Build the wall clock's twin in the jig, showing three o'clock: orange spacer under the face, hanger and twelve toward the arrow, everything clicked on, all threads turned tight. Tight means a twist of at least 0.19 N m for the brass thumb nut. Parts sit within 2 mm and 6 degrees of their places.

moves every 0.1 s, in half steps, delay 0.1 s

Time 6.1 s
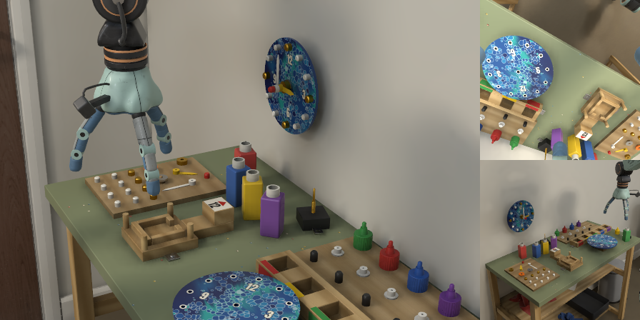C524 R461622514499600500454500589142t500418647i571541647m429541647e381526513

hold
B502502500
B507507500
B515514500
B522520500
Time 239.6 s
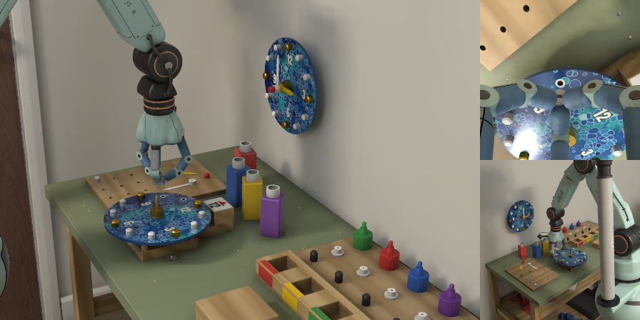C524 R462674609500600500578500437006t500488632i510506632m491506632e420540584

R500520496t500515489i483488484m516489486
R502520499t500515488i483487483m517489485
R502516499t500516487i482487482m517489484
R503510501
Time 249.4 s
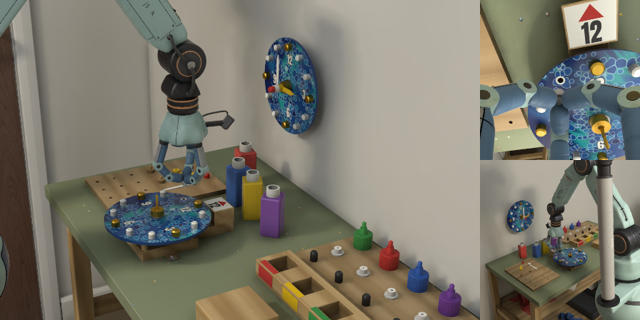C524 R473673605499600500478500403006t500488633i509506633m491505633e425543582

hold
hold
R499508498t500508494i489494491m510494492
R497516495t500513490i482490484m517490486
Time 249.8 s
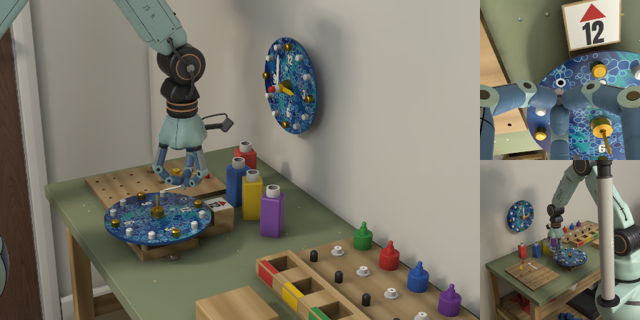C524 R473674606500600500478500402006t500488633i509506633m490505633e425543582

R498520497t500518486i477487477m522487479
R499520498t500518485i477487476m522487478
R500516500
R502510499i476487476
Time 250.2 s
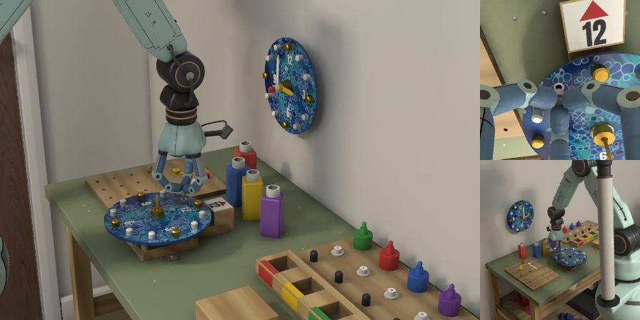C524 R473678605499600500478500402006t500488633i509506633m490505633e427545583

R503506501
R499504503
hold
R497502499
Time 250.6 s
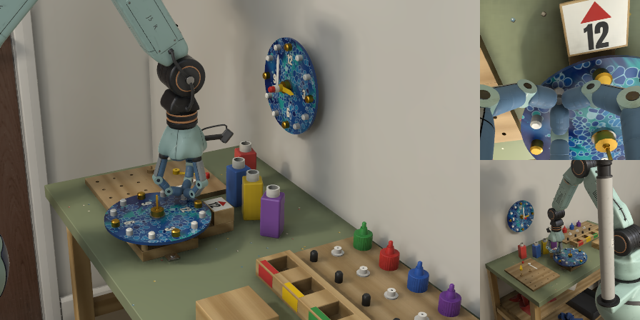C524 R473680605500600500478500402006t500488633i509506633m490505633e428546584

hold
R498502497
R497504495
R496506493
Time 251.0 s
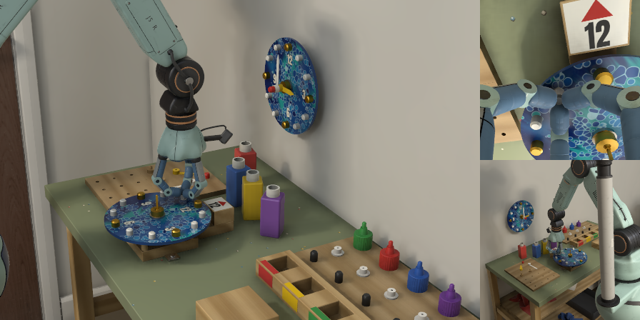C524 R473680605500600500478500402006t500488633i509506633m490505633e428546584

R496514493
R496522493t499520482i474486471m525486474
R496530493t500522481i473484468m527485470
R494534494t500524479i471483466m528485468
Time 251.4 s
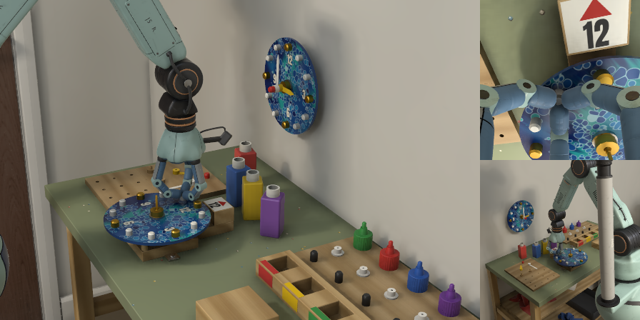C524 R472681604500600501478501402006t500487632i509505633m490505632e428546584

R494534494i471483466
R494532494m529485468
R495516496
R496502498
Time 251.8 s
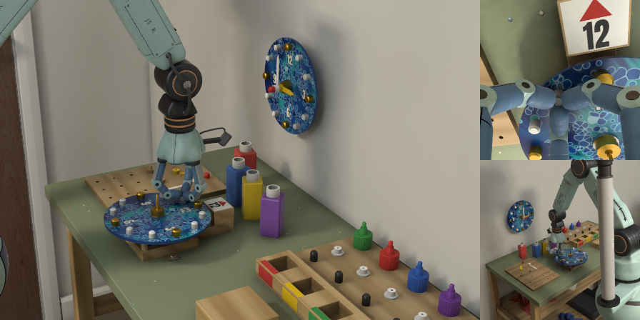C524 R473682604501600501478501402007t500487632i509505632m490505631e429547584

R497494499
R501490502
R501492502t500525478i471483464m528484465
Rt500521481i473484469m526485470
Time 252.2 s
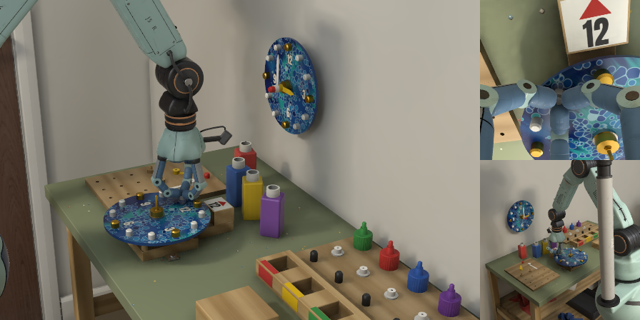C524 R472680604500600500478500403006t500488633i509506633m491505633e428546583

Rt500518485i476486475m523487476
Rt500519484i476485473m524486474
Ri476485474m523487475
Rt500518485i477486475m523487476
R501502502
R503506501t500514489i481489482m518490483
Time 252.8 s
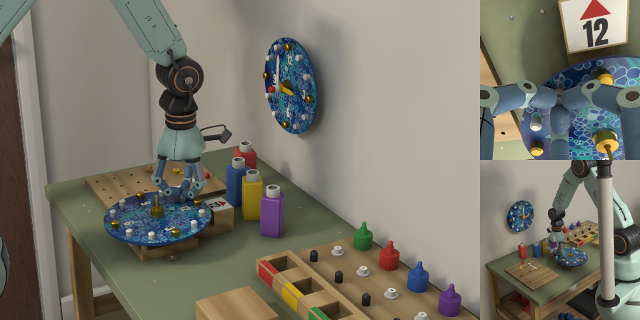C524 R472680604500600500478500402006t500488633i509506633m491505633e428546583

Rt500505497i493496495m507496495
Rt500499500i501500500m499501500
Rt500497500i503502500m497502500
Rt500495500i505503500m495503500
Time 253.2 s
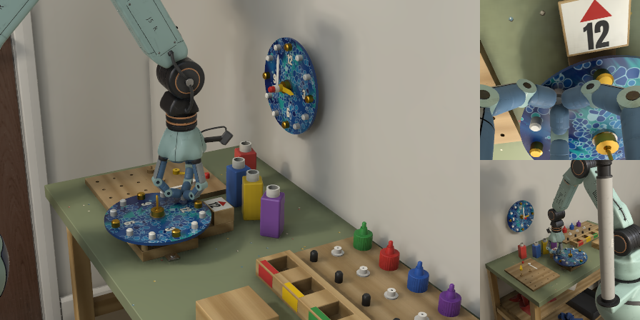C524 R473681605500600500478500402006t500487633i509505633m490505633e428546584

Rt500494500i508504500m493504500
Rm495503500
Ri503502500
hold
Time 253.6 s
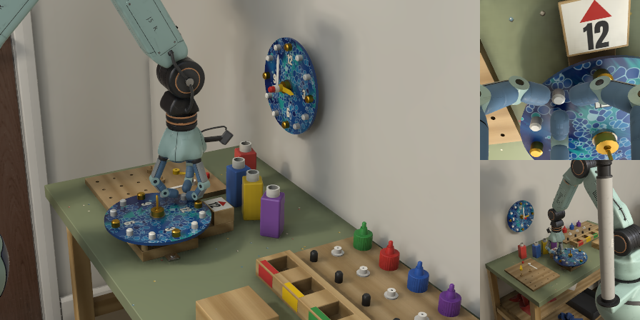C524 R473681605500600500478500402021t500481633i516509633m484509633e428546584

hold
R500498500t500498500i502501500m498501500
R499486503
R498472505
R497466523500498500500
R493470545500496500500
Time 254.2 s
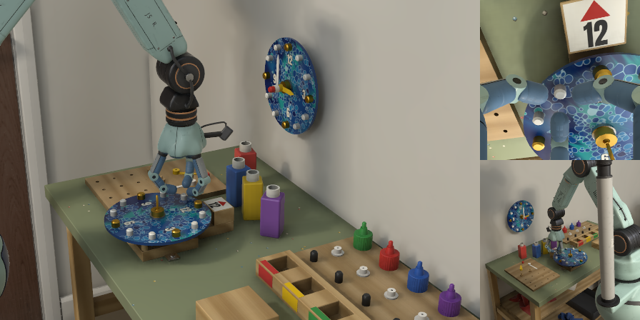C524 R473678605500600500478500402025t500479633i518511633m482510633e426545583

R489476573500492500500
R486484593500486500500
R484492606500482500500
R483498608500482500500
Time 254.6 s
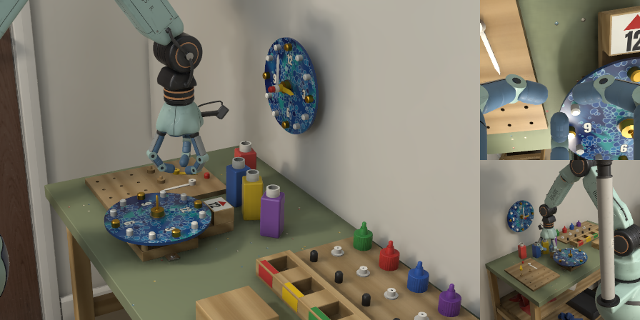C524 R471672617500600500482500402026t500479633i518511633m482510633e423544588

R483504608500482500500
R482512607502482499500
R481520605503484501500
R485528596503488501500
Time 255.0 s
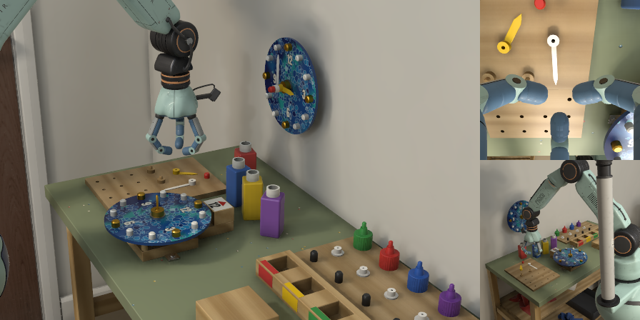C524 R468673640500600499496499400026t500479633i518511633m482510633e422550600

R490538575500492500500
R493546552
R496544525503498501500
R498536505
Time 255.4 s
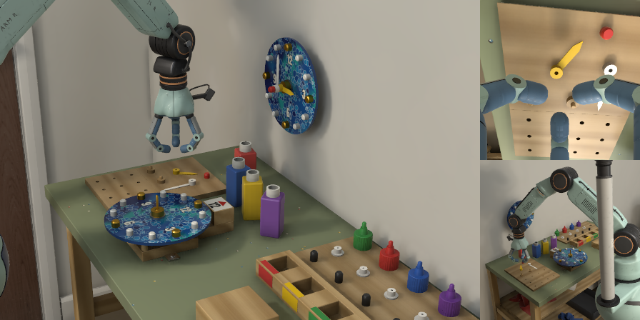C524 R465681660500600499504499400026t500479633i518511633m482510633e424560611

R502520499502500499500
hold
hold
hold
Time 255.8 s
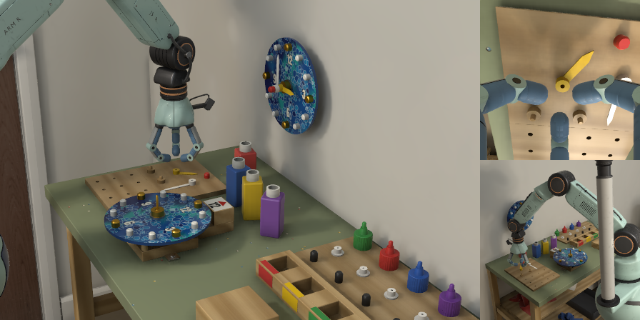C524 R465686661500600500505500400026t500479633i518511633m482510633e425563612

R500508496
R499516494
R499526494
R500530496
